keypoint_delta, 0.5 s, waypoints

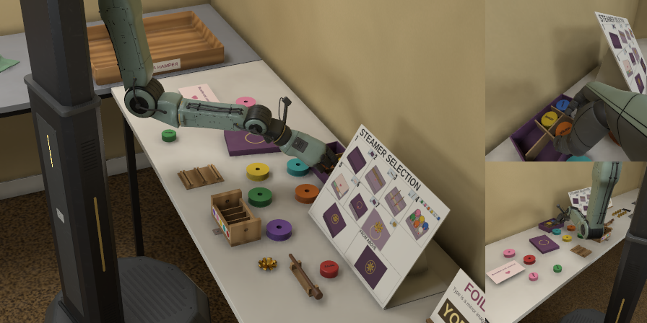R 247 1335 2017, 46 74 48, 72 0 -70, 31, tips 19 21 149, 20 91 150, 7 52 89, -13 48 79. Base. Camera 1390, 0 55 83, 100 0 0

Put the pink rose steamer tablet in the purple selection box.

R491460529492500507504500497t500495500i499505500m500500500r500500500 B500500500
